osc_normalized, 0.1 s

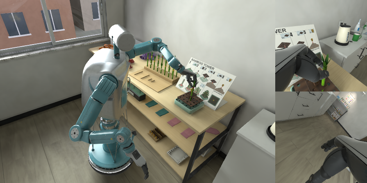R 324 -502 -2, -1 -1 -100, 82 -58 0, 96, tips 15 -12 123, 21 106 124, 4 106 125. L 645 83 204, 29 -62 -73, -91 -41 -1, 2, tips 16 -35 125, 16 -59 126, 7 -45 63. Base. Camera 372 -1024 879, -10 81 -57, 99 14 2

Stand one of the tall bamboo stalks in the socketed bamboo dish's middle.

[0.000, 0.000, 0.000, 0.000, 0.000, 0.000, -1.00, 0.000, 0.000, 0.000, 0.000, 0.000, 0.000, 0.000, 0.000, 0.000, 0.000, 0.000, 0.000, 0.000, 0.000, 0.000, 0.90, 0.000, 0.006, 0.000, 0.000, -0.008, 0.001, 0.000, 0.000, 0.000, 0.000, 0.000, 0.000]
